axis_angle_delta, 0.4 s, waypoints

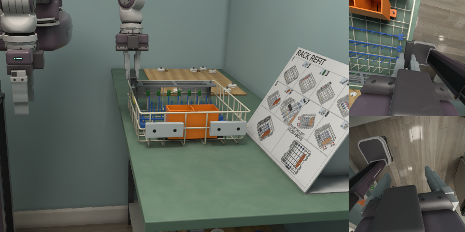R 58 -515 173, 1 0 -100, 0 -100 0, 94. L 326 -196 162, 1 -20 -98, -100 0 0, 17. Base. Camera 199 -1494 459, 19 93 -31, 98 -18 4

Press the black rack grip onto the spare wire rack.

right position: 0.5 0.1 0.0; rotation: -0.11 0.99 -0.01 0.4
left position: 0.5 0.1 -0.1; rotation: -0.21 0.98 -0.02 0.3; gripper: 0.0
base: 0.2 0.0 0.0
